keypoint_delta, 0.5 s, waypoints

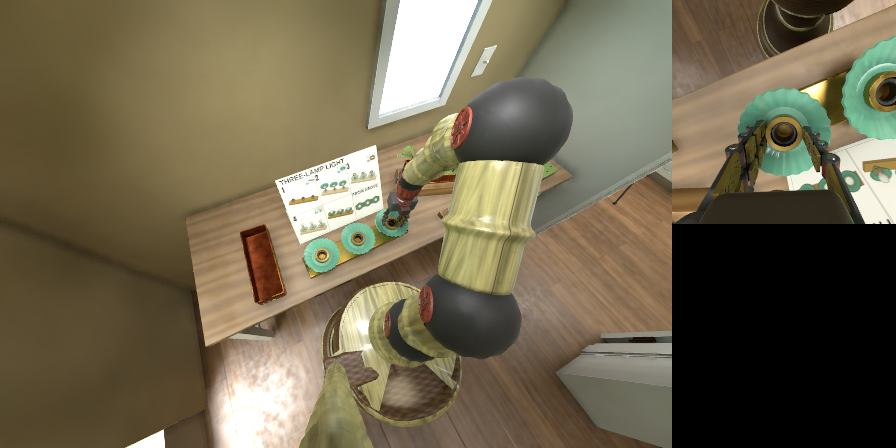R 234 806 448, 0 100 1, -100 0 -10, 54. Base. Camera 901, 0 88 47, 100 0 0

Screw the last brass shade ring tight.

R500500500515500502484500499
